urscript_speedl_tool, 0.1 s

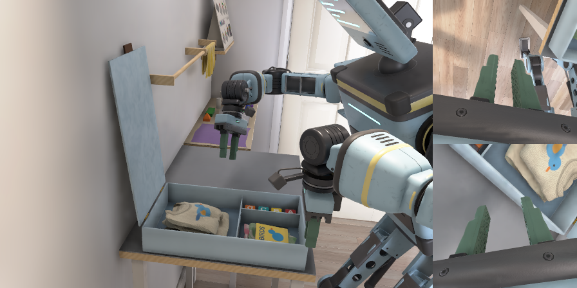R 54 484 1089, -8 87 -48, -65 -41 -64, 39. L 211 469 651, 0 100 0, 15 0 99, 18. Base. Camera 648, 1 38 92, 100 -4 0

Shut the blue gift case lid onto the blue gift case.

speedl(in_tool([-0.076, 0.021, -0.048, -0.33, 0.29, 0.50]), a=5) # right
rq_move(165) # right
speedl(in_tool([0.000, 0.000, 0.000, 0.00, 0.00, 0.00]), a=5) # left
rq_move(213) # left
set_base([0.000, 0.000, 0.00])
